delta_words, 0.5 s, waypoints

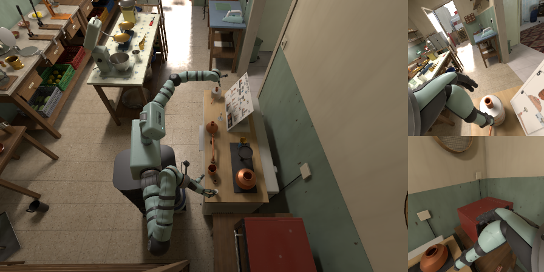R 53 879 297, 67 61 42, 55 -2 -84, 81, tips 13 -10 103, 18 89 104, 3 90 105. L 153 1023 1199, 36 93 11, 30 0 -95, 65, tips 12 0 104, 18 -78 105, 3 -78 105. Base. Camera 1245, 3 84 55, 100 -4 0

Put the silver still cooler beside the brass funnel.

R right 0 L left 11 down 57 away 46 ccw 2 open 1t500500500i500499500m500500500
